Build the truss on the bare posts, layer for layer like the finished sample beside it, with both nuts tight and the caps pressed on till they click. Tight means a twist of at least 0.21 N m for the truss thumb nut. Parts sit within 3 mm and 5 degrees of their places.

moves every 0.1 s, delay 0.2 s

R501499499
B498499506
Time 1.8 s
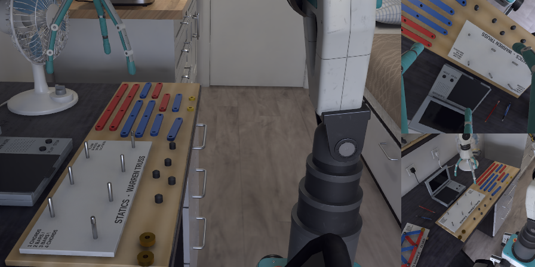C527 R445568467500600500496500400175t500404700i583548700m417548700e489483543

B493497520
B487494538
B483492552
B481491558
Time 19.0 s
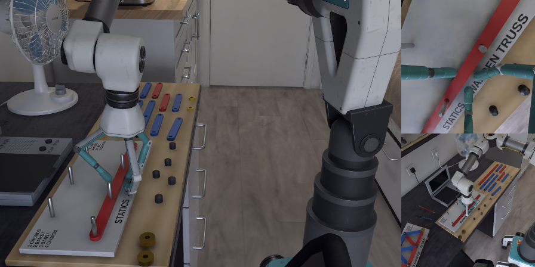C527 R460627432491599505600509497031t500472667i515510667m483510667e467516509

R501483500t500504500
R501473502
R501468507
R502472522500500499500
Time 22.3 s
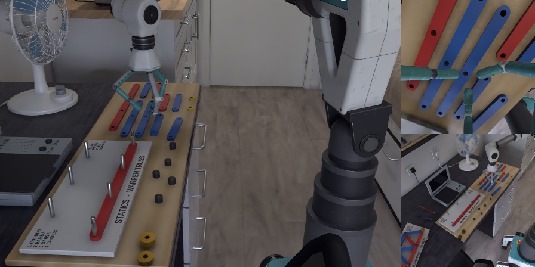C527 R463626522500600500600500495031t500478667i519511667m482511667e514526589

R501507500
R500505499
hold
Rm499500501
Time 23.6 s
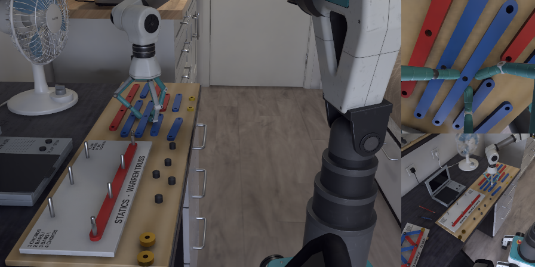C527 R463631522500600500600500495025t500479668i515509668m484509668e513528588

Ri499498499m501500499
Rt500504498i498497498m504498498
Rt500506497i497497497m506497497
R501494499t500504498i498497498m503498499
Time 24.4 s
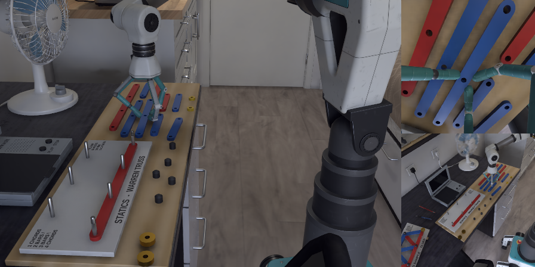C527 R463630522500600500600500495021t500479667i511508668m486509666e514528589

R493457474
R488460460
R485467448e459479470
R482476439
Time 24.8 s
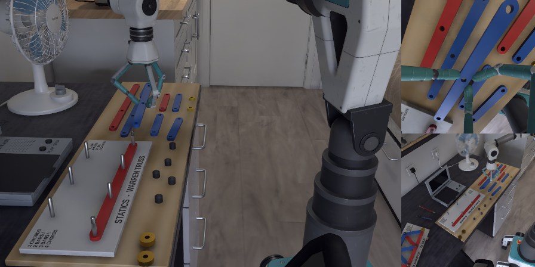C527 R461618518499600500600501495020t500479667i511508668m487509666e513525588

R481483435
R480490433
R480495433
R480497432499500500500e458493446
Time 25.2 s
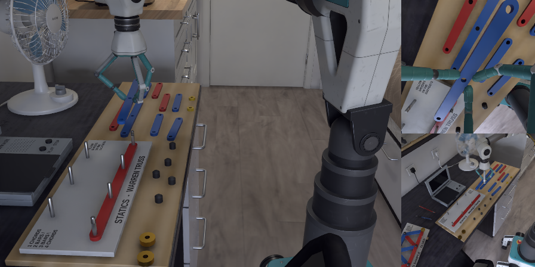C527 R456609499500600501600500495020t500479667i511508668m487509666e497518575

R480499433e462495445
R480498433t500504498i499495498m499498500e465496441
R480499433
R481498434
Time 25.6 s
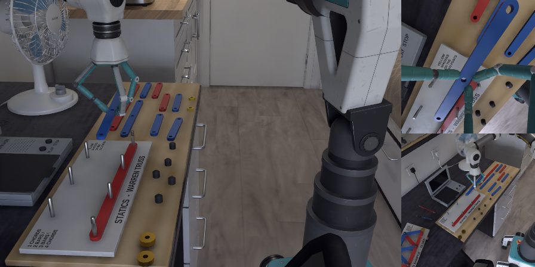C527 R449608477500600500600500495020t500479667i511508668m487509666e482515556

R482499436
R483499441
R484499446
R486500454
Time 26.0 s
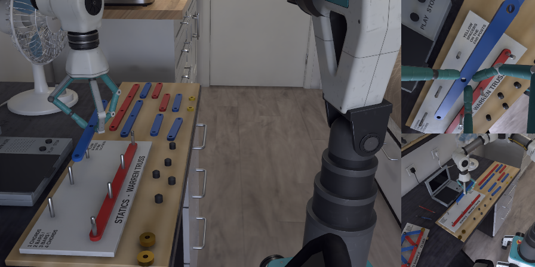C527 R442608455501600500600499495020t500479667i511508668m486508666e472515535

R489504462
R492508471
R495511481
R498510490
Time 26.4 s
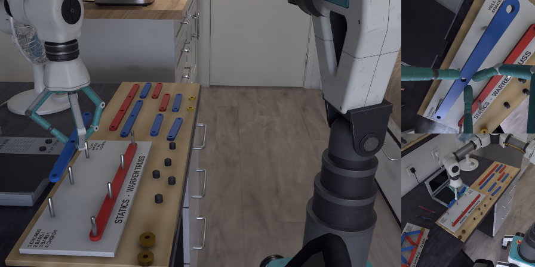C527 R437608438501600500600499495020t500479667i511508668m486508666e468517519

R500507496
hold
hold
hold
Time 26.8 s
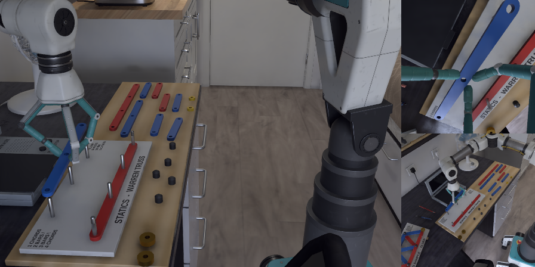C527 R435612433500600500600500495020t500479667i511508668m486508666e467520514

R502501500497500500500
R502504501494501499500
R502506502491501499500
R502507502491501499500
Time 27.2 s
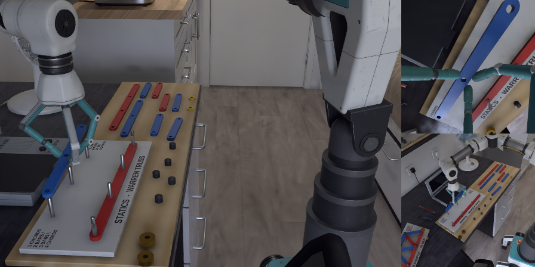C527 R435613433500600498600500495020t500479667i511508668m486508666e467520515

R502507501
R502506500
R502505499499500500500
R502504499
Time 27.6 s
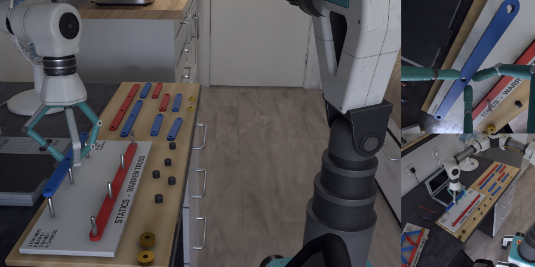C527 R436615433501599489600498494020t500479667i511508668m486508666e468523521

R501504499
R501503500
R501503499
R501502499
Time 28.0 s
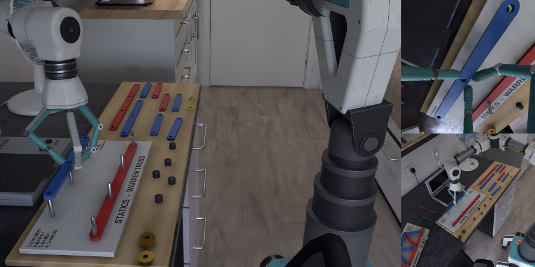C527 R436617433502599489600498494020t500479667i511508668m486508666e468525522

hold
hold
R501499500
hold
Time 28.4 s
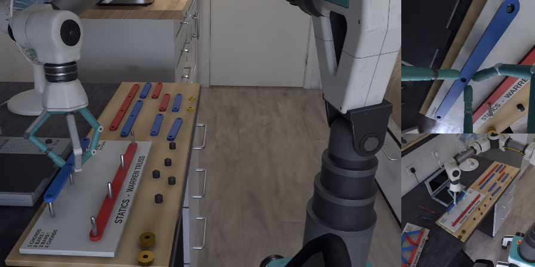C527 R436618433501599489600498494020t500479667i511508668m486508666e468525521

hold
R501504499
R501510499e499504497
R501514499
R501515500
R501515500
R501515500
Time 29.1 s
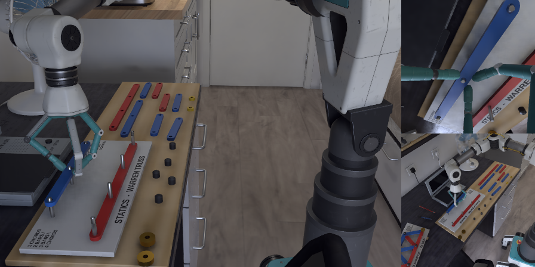C527 R436621433502599489600498494020t500479667i511508668m486508666e467526521

R501512499
R501507499
R501502499499500500500
hold
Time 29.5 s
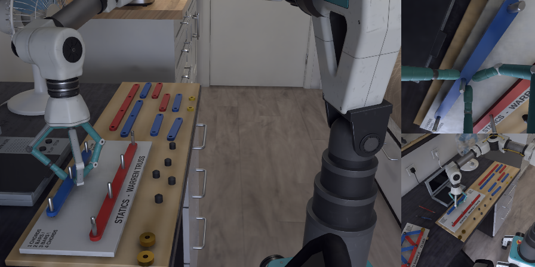C527 R436627433502599489600498494020t500479667i511508668m486508666e467529520

hold
hold
Rt500502500i499498499m500499500
R501499500t500501500i499500500m499500500
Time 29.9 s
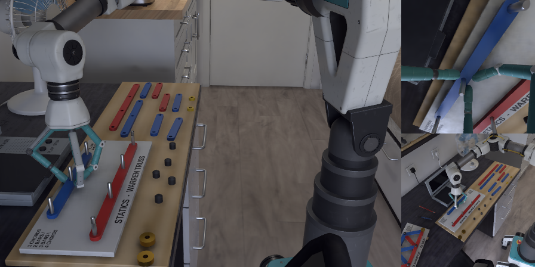C527 R436627433502599488600498494021t500479667i511508668m486508666e467529521

Rt500499500i501500500
Rt500498499i502501500m498501500
Rt500498499i503501500m498501500
Rt500498500m498502500
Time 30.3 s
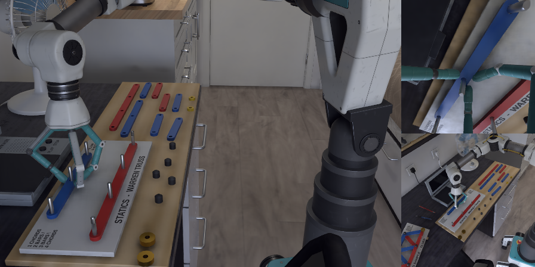C527 R436627433502599488600498494022t500478668i511508668m486508667e467530521

Rt500499500
Rt500501500i506502499m498501500
R502495499t500502500
R502488499m498501501
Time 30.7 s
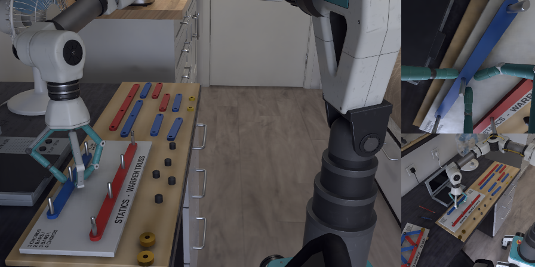C527 R436627433502599488600498494027t500476667i514509668m483510667e467530521

R501477499
R501468499
R504464506501500500500
R511466518
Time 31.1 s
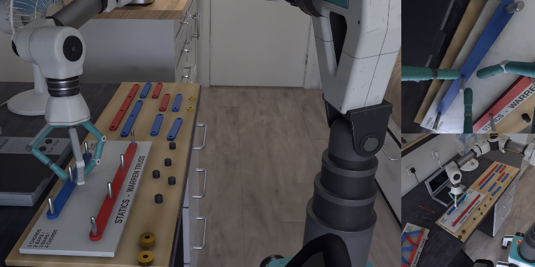C527 R436625433502599488600498494031t500478667i519511667m481511667e467528521

R518473534502500500500
R524484548502500500500
R528493556503500500500
R530498559503500500500e521493553
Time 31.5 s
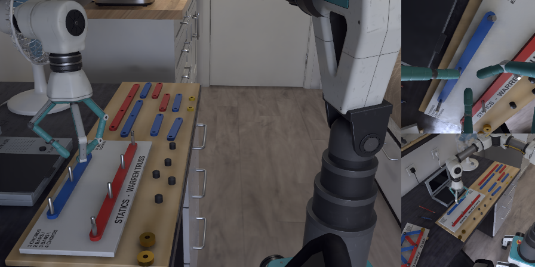C527 R438614438501599489600498494031t500478667i519511667m481511667e469522527

R531498560503500500500e524494552
R531498560503500500500e528496554
R531499560503500500500e531499553
R530499560503499500500e534500551
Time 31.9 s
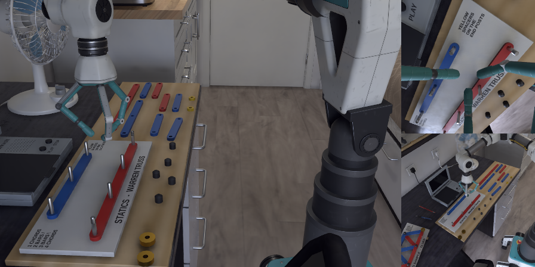C527 R447612458501600492600499494031t500478667i519511667m481511667e476519546

R531499559503499500500
R531499559503499500500
R530501557503500500500
R528503555504500499500
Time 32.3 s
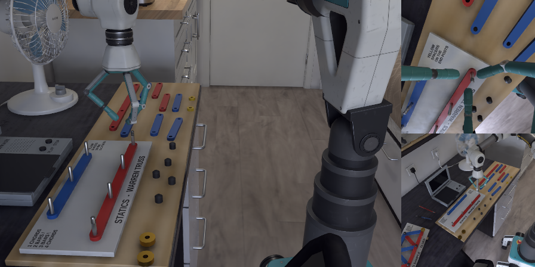C527 R457612479500600494600500494031t500478667i519511667m481511667e487518564

R526507550
R523511544503500500500
R519516535
R514520526502500500500
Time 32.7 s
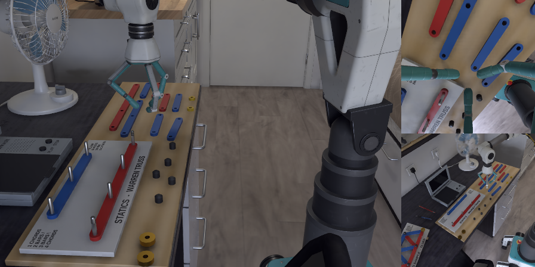C527 R466613498500600497600500494031t500478667i519511667m481511667e501521579

R509522516502500500500
R505521508
R503515503
R502508500
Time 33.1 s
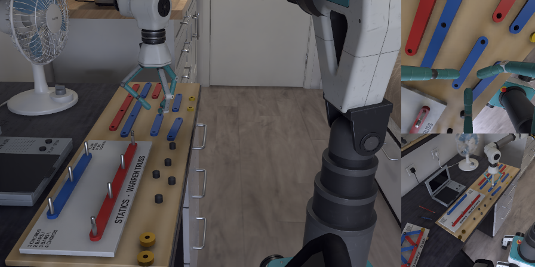C527 R471620509500600499600500494031t500478667i519511667m481511667e510525586

hold
R501500499
hold
hold
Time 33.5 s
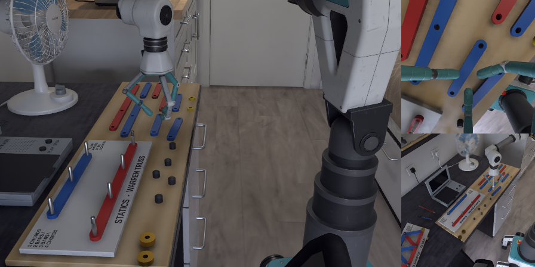C527 R472624510500600500600500494031t500478667i519511667m481511667e510527586

R500504499
R500509499e498500499
R500513499
R500512499
R501510499
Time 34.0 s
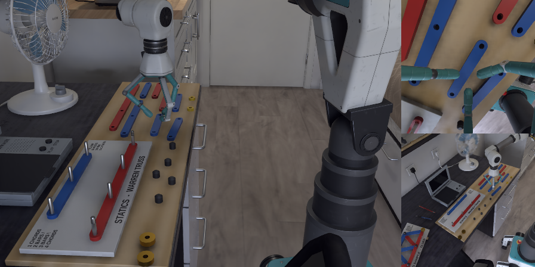C527 R472626510500600500600500494031t500478667i519511667m481511667e510527586

R501508500
R501507500
R501505500
R501503499
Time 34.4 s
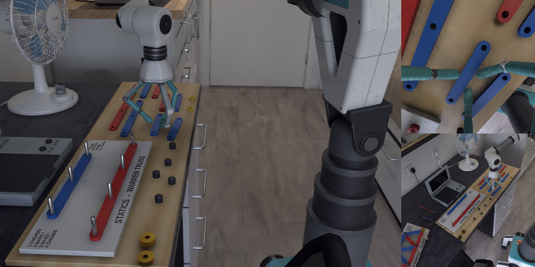C527 R471630510500600500600500494031t500478667i519511667m481511667e508527585

hold
hold
hold
R501500499t500500501
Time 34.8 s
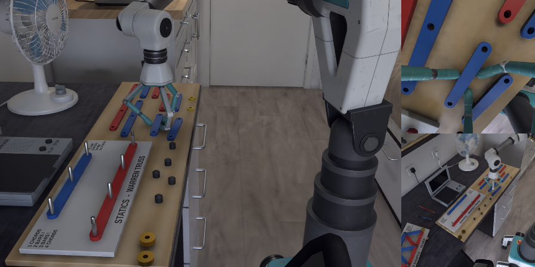C527 R471631510500600500600500494031t500478667i519511667m481511667e508528585

R501501499
hold
R502501499t500499501
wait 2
Rt500504501i496498501m504497500
hold
Ri496497500m504497500
Rt500499500i495497499m499500499
hold
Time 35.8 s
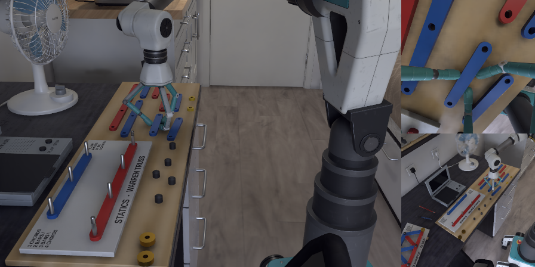C527 R471631510499600500600501494027t500480667i517510668m483510668e508528585

Ri496497500
Ri496496500
Ri499498499m501500500
Rt500503499i497497498m504498499
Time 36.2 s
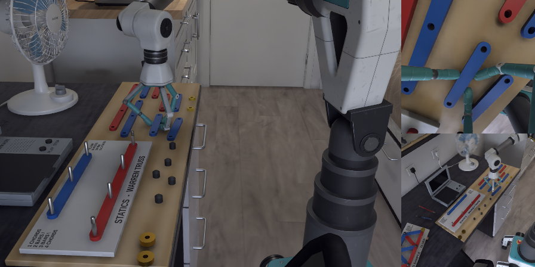C527 R471631510499600500600501494026t500479667i513509668m483510667e508528585

Rt500505497i495496496m506497497
R502497499t500505498
R502489499m503498499
R501478497500498500500t500505499i497496499m501498500
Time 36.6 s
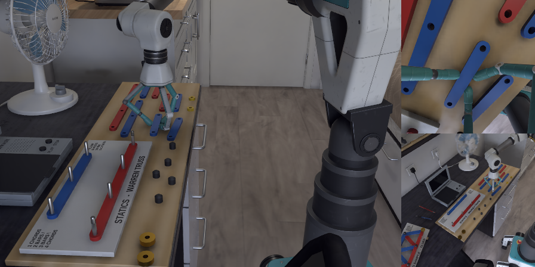C527 R471631510499600500600501494022t500479666i512508667m485509666e508528585

R499468494500496500500
R497461486500492500500
R495458475500489500500t500505498i498495498m501497499e485483487
R491461461500486500500
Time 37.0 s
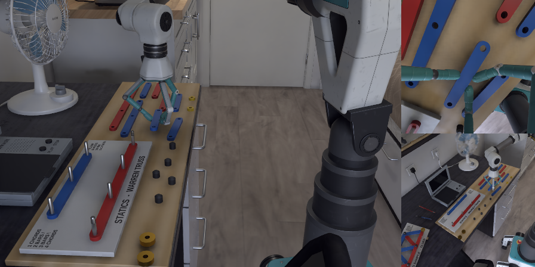C527 R471626509500600500600500496020t500479667i510508667m487509666e509527585

R488467449501484500500
R486476440500483500500
R485484435500483500500
R485491433500483500500i499494498m500497499e454489446
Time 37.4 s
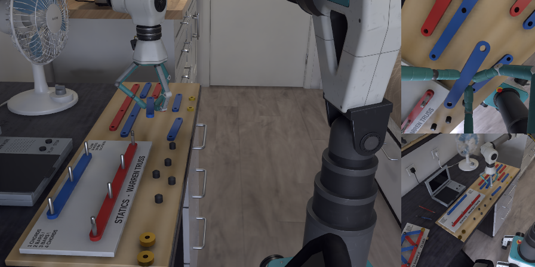C527 R469613499500600500599500511020t500479667i510508667m487509666e501520579

R485495433500483500500e457491442
R484498433500483500500e462493443
R484498433499483500500
R485499433499483501500
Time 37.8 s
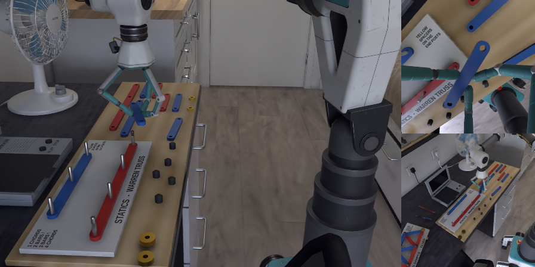C527 R463609477500600501595500531020t500479667i510508667m487509666e484516559

R485499433499483501500
R485499432499483501500
R485499433499483500500
R484499433499483500500e485506437
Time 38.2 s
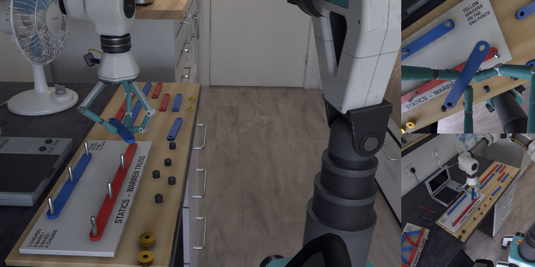C527 R458609454500600501587499549020t500479667i510508667m487509666e473515538

R484499433500483501500
R485499434500483501500
R486499437499484501500i500494498m499496499
R487499442499485501500
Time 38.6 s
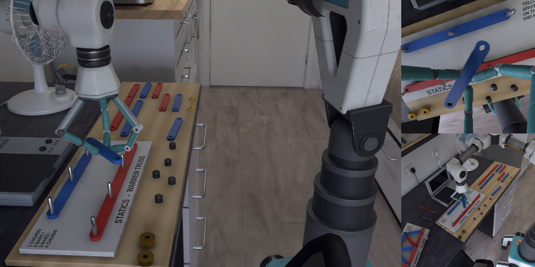C527 R452609431501600501576499565020t500479667i510508667m487509666e468517516

R488499448499486501500
R490501455499488501500
R492504462499491501500
R494508471499494501500
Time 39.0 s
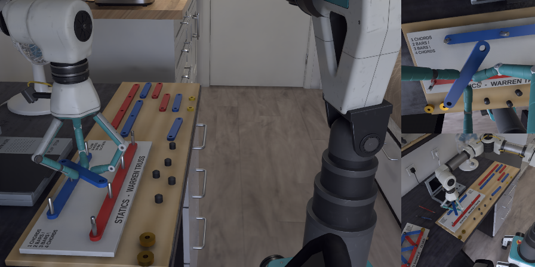C527 R447609411501600501562499578021t500479667i511508667m486508666e467520496

R496511481500496501500
R498511490
hold
hold
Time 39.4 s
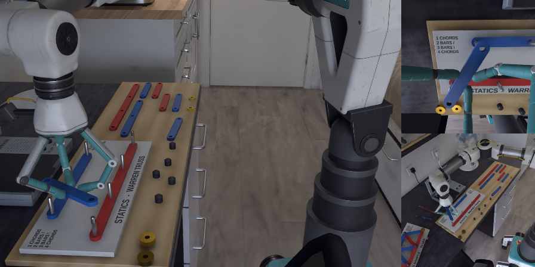C527 R445612400500600500555500583021t500479667i511508667m486508666e468524485

hold
hold
R502502501500501501500
R502506501500502501500
R502507501
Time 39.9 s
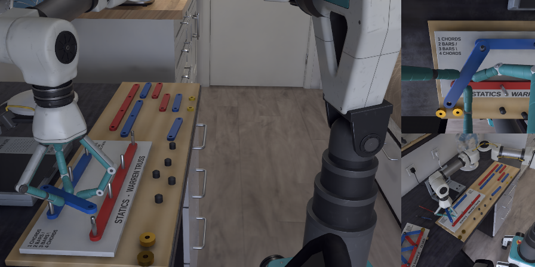C527 R444614399500600500554500584021t500479667i511508667m486508666e469525484

R502506500
R501504500
R502504500
R501504500t500506497m500497500
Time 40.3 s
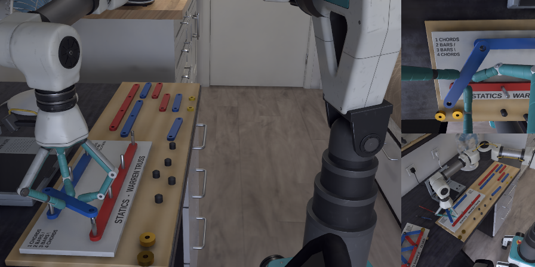C527 R445616400499600500556500583021t500479667i511508667m486508666e468526484

R501504499
R501504499
R501504499
hold
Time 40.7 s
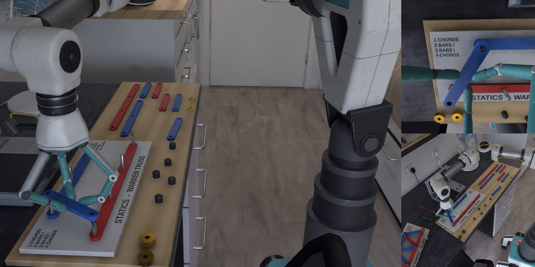C527 R445618400499600500556500583021t500479667i511508667m486508667e468527484

R501501500
hold
hold
R501503500
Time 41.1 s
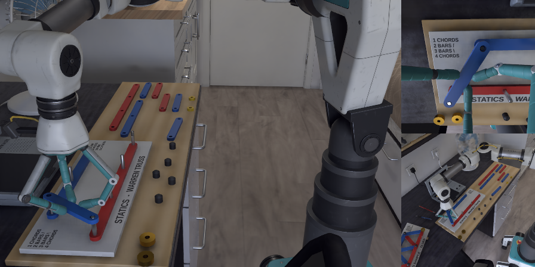C527 R445619400499600500556500583021t500479667i511508667m486508667e468527484

R501507500500500499500
R501510499
R501511499
R501511499
